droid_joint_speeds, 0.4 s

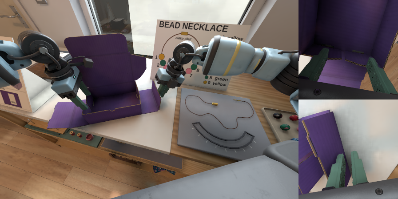R joints 123 41 -94 95 -76 71 -129, 548 -147 857, -1 35 -93, 1 -93 -35, 12. L joints 134 38 -100 94 -75 83 -35, 544 172 902, -3 -12 -99, -100 -1 3, 69. Torso joints 332. Base. Head -13 49. Camera 212 -18 1230, 64 -14 -76, -22 -98 0

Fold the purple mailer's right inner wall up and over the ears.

[0.38, -0.36, -0.08, -0.12, 0.07, 0.33, 0.29, 0.66, 0.01, 0.00, 0.01, 0.00, 0.01, 0.01, 0.00, 0.37, -0.006, 0.000, 0.000, 0.000, 0.00, 0.00]
